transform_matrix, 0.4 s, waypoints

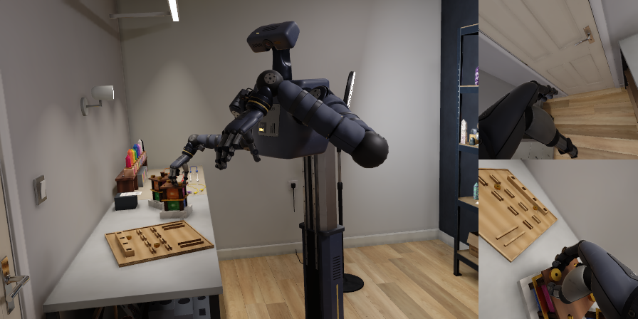R 168 -708 179, 2 0 -100, 100 2 2, 29, tips 15 25 124, 24 69 126, 6 69 126, -10 40 66, -22 39 60. L 457 320 436, 0 0 -100, -100 0 0, 96, tips 15 12 123, 21 -106 124, 4 -106 125, -13 -107 122, -28 -104 102. Base. Camera 1071 1307 625, -52 -84 -16, -84 54 -6
right matrix: -0.018 1.000 0.018 0.168 1.000 0.018 -0.001 -0.708 -0.002 0.018 -1.000 0.179; gripper: 0.029; thumb: 0.015 0.025 0.124; index: 0.024 0.069 0.126; middle: 0.006 0.069 0.126; ring: -0.010 0.040 0.066; little: -0.022 0.039 0.060
left matrix: 0.002 -1.000 -0.003 0.457 -1.000 -0.002 0.002 0.320 -0.002 0.003 -1.000 0.436; gripper: 0.096; thumb: 0.015 0.012 0.123; index: 0.021 -0.106 0.124; middle: 0.004 -0.106 0.125; ring: -0.013 -0.107 0.122; little: -0.028 -0.104 0.102
base: 0.000 0.000 0.000

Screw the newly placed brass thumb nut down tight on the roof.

right matrix: -0.734 0.679 0.013 0.170 0.680 0.733 0.013 -0.709 0.000 0.018 -1.000 0.180; gripper: 0.028; thumb: 0.016 0.025 0.124; little: -0.021 0.039 0.060
left matrix: 0.002 -1.000 -0.004 0.457 -1.000 -0.002 0.002 0.320 -0.002 0.004 -1.000 0.435
base: 0.000 0.000 -0.001
